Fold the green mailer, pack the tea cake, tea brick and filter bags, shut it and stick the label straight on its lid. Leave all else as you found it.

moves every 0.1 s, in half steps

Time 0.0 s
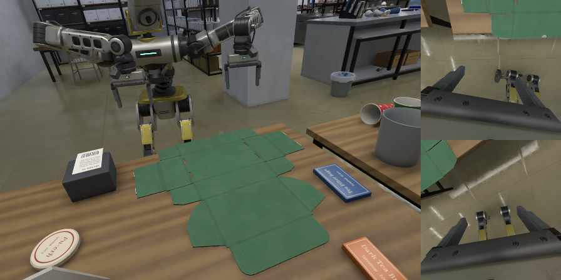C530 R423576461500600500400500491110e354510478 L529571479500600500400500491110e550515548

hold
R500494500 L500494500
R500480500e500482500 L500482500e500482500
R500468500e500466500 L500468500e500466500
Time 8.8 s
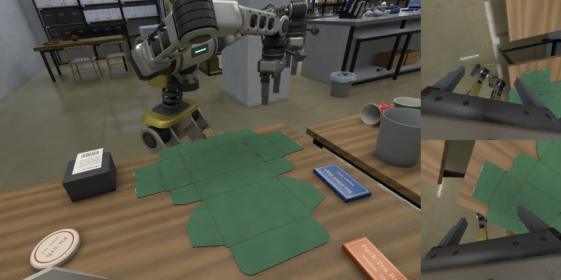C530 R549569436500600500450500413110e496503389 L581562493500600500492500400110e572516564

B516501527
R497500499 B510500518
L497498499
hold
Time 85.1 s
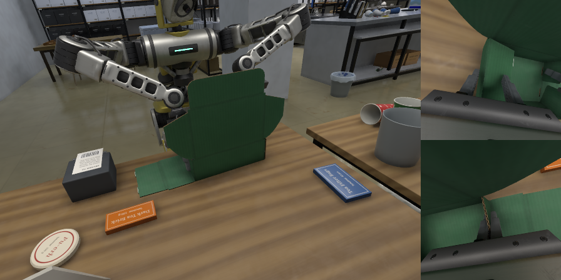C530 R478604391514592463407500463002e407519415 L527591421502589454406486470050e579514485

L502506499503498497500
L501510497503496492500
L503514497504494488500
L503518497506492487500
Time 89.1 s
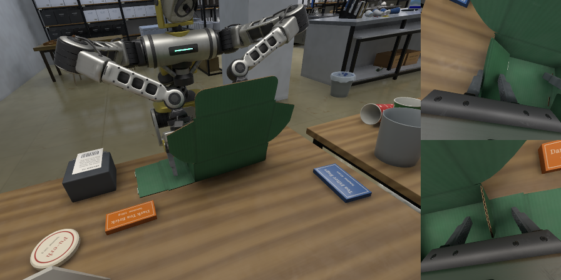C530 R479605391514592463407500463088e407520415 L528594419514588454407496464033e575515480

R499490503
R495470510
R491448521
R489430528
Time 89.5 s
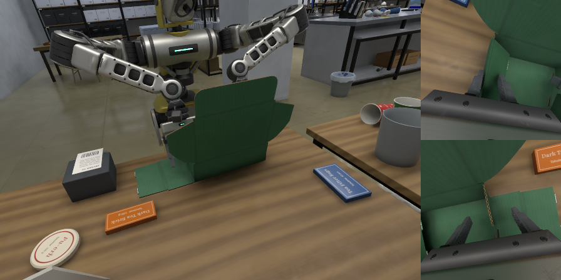C530 R477597394515592463407500463088e405516416 L528594419514588454407496464032e575515480

R489430528502508499500
R489444521506520498500
R490464514511536496500
R492482507515552494500e511486502
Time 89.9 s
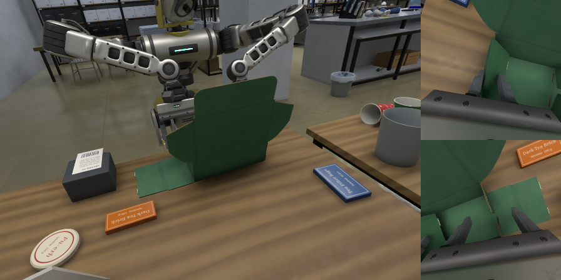C530 R475586398511593465403503477088e401510419 L528594419514588454407496464031e575515480

R494494502517560494500e521492499
R496496501517562494500
R496498501517562494500
R496498501517562494500
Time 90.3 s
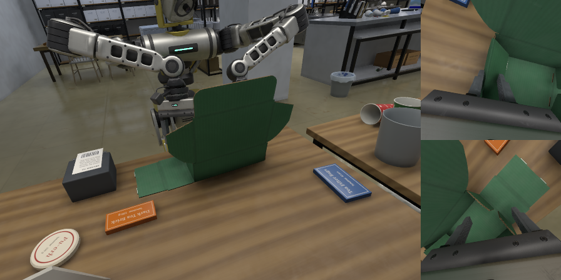C530 R474585398501597476405508529088e405509418 L528594419514588454407496464030e575514479

R497498503517564494500
R497498503517564494500
R497498503519562493500e506502500
R499498503517562494500
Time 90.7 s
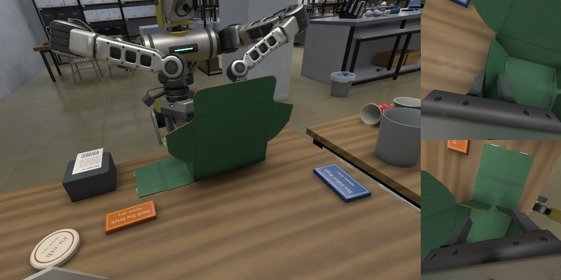C530 R474584399497599489430506571088e407510418 L528594419514588454407496464029e575514479

R501496502516562492500
R501498502516562492500
R498498501513548495500
R500498500506524498500
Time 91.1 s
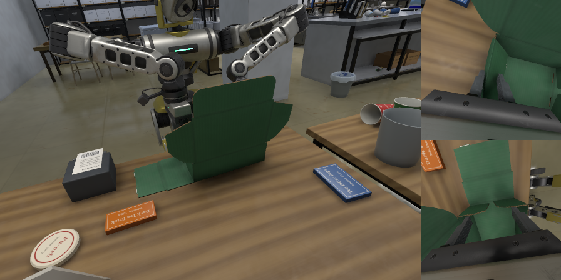C530 R474583400500600500462500593088e406511417 L528594419514588454407496464027e575514480

R500500500502506499500
L500502500
hold
R500506500500500500496
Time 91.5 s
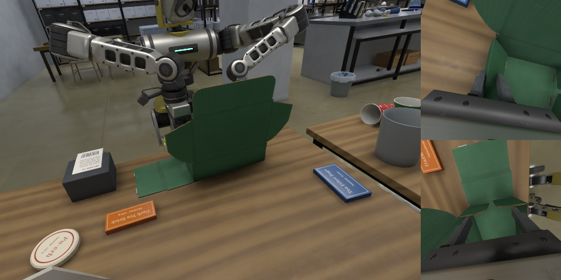C530 R474583400500600501463499593088e406512417 L528594419514588454407496464027e575514480

R498518501500502500500
R496526500
R497524499
R500520500
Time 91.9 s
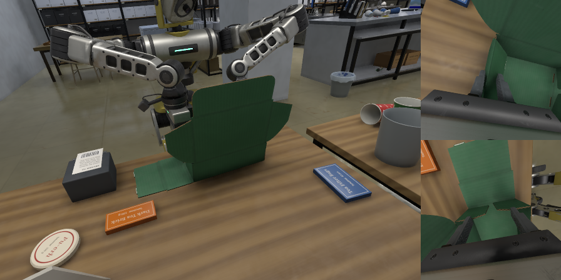C530 R473588400500600501464499593084e406514417 L528594419514588454407496464025e575514480

R500516500
R500514500
R500512500
R500514500
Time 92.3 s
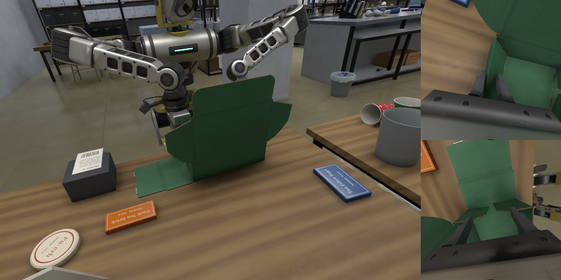C530 R473589400500600500464500593084e406514416 L528594419514588455407496464024e575514480

hold
hold
L493504494507502497521
L488504490512502493500
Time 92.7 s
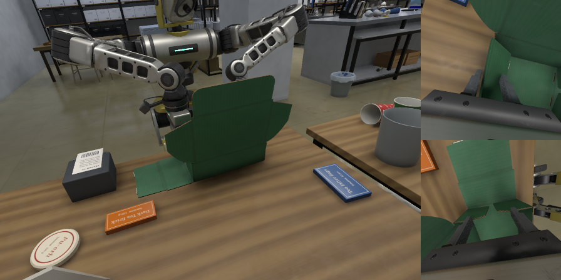C530 R473589400500600500464500593083e406515416 L527594419514589456406498465041e574514479

L493504492511500494500
L499502496
hold
hold
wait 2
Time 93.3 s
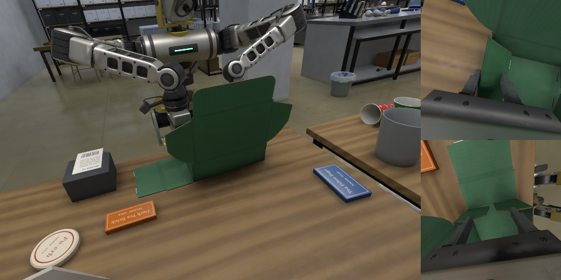C530 R473590400500600500464500593083e406515416 L526594418517590460406502465045e571514476

R498516501503500501471
R498520501
R498518501
R498514501
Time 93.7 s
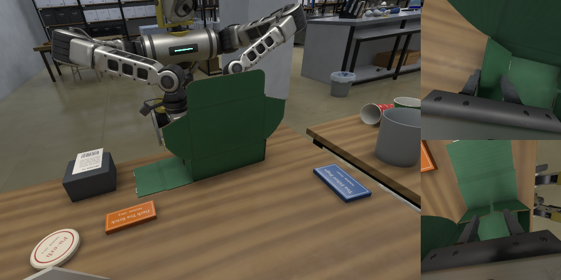C530 R473591399500600500464500593054e406515416 L526594418517590460406502465045e572514476

hold
hold
L498510501
L498518501
L500524500
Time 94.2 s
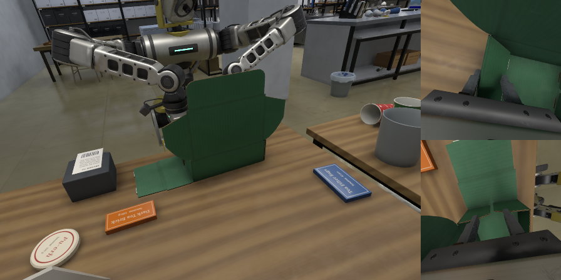C530 R473591399500600500464500593054e406515416 L526596418517590460406502465045e571515475

L500526500500498500500
L500526500
L502526499
L501518497
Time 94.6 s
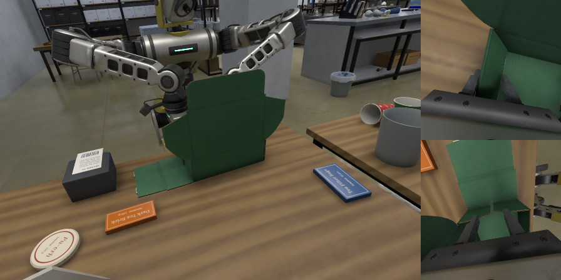C530 R473591399500600500464500593054e406515416 L526601419517590460407502464045e571517474

hold
hold
hold
L504504499500500500491
L506506500
